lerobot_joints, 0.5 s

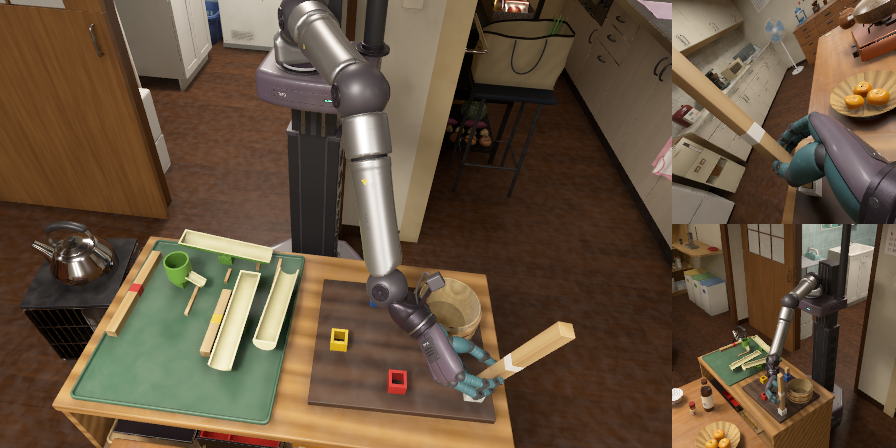R joints -30 91 -2 50 -46 -38 113, 654 480 136, -11 93 -36, 99 7 -11, 16, tips 14 30 124, 23 61 126, 4 61 125, -10 43 56, -22 42 51. Torso joints 874. Base. Camera 1071 246 853, -71 -10 -70, -18 98 4
{"j1.pos": -29.7, "j2.pos": 91.1, "j3.pos": -2.3, "j4.pos": 49.8, "j5.pos": -45.7, "j6.pos": -38.2, "j7.pos": 113.0, "grip.pos": 16, "thumb_x.pos": 14.3, "thumb_y.pos": 30.3, "thumb_z.pos": 124.0, "index_x.pos": 22.7, "index_y.pos": 61.3, "index_z.pos": 125.6, "middle_x.pos": 4.4, "middle_y.pos": 60.8, "middle_z.pos": 125.3, "ring_x.pos": -9.8, "ring_y.pos": 43.0, "ring_z.pos": 56.1, "little_x.pos": -21.9, "little_y.pos": 42.1, "little_z.pos": 50.8, "t1.pos": 874.0, "forward.pos": 0.0, "left.pos": 0.0, "turn_left.pos": 0.0}

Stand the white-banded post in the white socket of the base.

{"j1.pos": -28.6, "j2.pos": 94.7, "j3.pos": -1.8, "j4.pos": 50.2, "j5.pos": -38.2, "j6.pos": -48.5, "j7.pos": 103.9, "grip.pos": 1, "thumb_x.pos": 16.6, "thumb_y.pos": 62.3, "thumb_z.pos": 110.1, "index_x.pos": 20.5, "index_y.pos": 43.8, "index_z.pos": 118.6, "middle_x.pos": 4.9, "middle_y.pos": 45.4, "middle_z.pos": 118.1, "ring_x.pos": -10.0, "ring_y.pos": 42.9, "ring_z.pos": 56.0, "little_x.pos": -21.4, "little_y.pos": 41.7, "little_z.pos": 51.1, "t1.pos": 874.5, "forward.pos": 0.0, "left.pos": 0.1, "turn_left.pos": 0.0}
